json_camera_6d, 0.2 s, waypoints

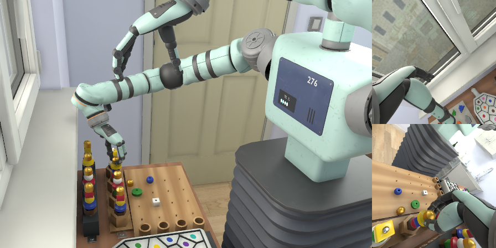R -217 107 1043, -7 89 45, 81 32 -50, 15, tips 13 26 104, 20 54 105, 5 53 105. L -58 -85 548, -8 89 45, 93 -11 37, 81, tips 13 10 103, 18 -89 104, 3 -90 105. Base. Camera 705, 8 -89 -45
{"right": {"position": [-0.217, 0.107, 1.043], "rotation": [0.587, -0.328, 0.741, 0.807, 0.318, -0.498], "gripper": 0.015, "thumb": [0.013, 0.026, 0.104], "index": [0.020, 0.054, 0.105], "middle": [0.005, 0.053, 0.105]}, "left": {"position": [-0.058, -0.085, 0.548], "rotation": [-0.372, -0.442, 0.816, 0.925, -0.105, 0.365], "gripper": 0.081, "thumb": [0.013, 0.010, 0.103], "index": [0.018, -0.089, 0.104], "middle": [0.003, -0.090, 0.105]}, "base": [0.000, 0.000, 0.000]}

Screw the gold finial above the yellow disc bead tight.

{"right": {"position": [-0.216, 0.106, 1.043], "rotation": [0.816, -0.208, 0.540, 0.574, 0.405, -0.712], "gripper": 0.000, "thumb": [0.014, 0.037, 0.100], "index": [0.018, 0.046, 0.103], "middle": [0.005, 0.047, 0.102]}, "left": {"position": [-0.058, -0.085, 0.548], "rotation": [-0.373, -0.442, 0.816, 0.925, -0.105, 0.365], "gripper": 0.081, "thumb": [0.013, 0.010, 0.103], "index": [0.018, -0.089, 0.104], "middle": [0.003, -0.090, 0.105]}, "base": [0.000, 0.000, 0.000]}
